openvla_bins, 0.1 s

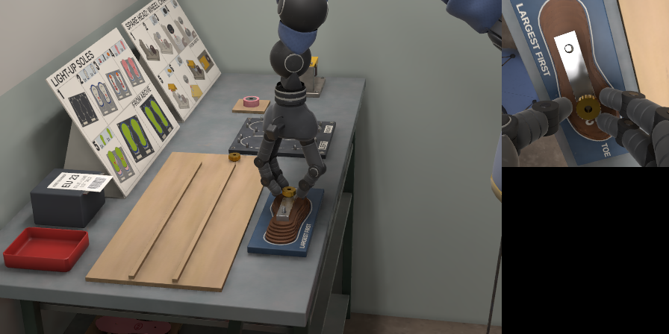R 79 37 1660, 2 91 41, -84 -21 50, 28, tips 0 -26 176, 15 25 178, -15 24 178. Camera 789, -3 -91 -41

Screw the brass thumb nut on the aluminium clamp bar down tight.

128 128 129 127 105 118 46 128 128 128 128 128 128 128 128 128
